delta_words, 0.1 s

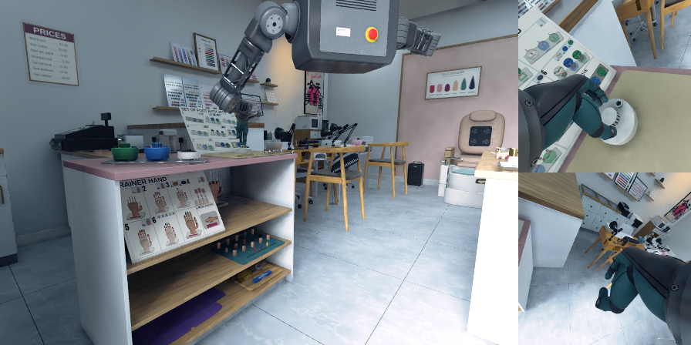R 476 -344 1613, 0 100 1, -24 -1 97, 11, tips 17 29 107, 17 65 108, 7 44 74, -10 40 66. L -91 56 1570, 0 100 -1, 25 -1 -97, 54, tips 15 -12 125, 24 -82 125, 6 -82 125, -10 -40 66. Base. Camera 916, 0 15 99, 100 0 0

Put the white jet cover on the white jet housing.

R right 0 open 1t500499500i500500500m500500500r500500499 L down 10 close 1t500500500i501501500r500500500 B500500500
